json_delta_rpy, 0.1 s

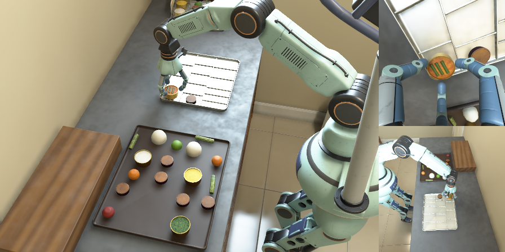R 617 -89 49, -1 0 -100, -75 66 0, 58, tips 0 -38 147, 32 18 146, -32 18 147. Base. Camera 55 933 1067, 29 -62 -73, -91 -42 -1

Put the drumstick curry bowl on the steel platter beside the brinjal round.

{"arm": {"position": {"x": -1.6, "y": 12.4, "z": 13.7}, "rotation": {"roll": 0.1, "pitch": 0.0, "yaw": -0.2}, "grip": 0.43}}
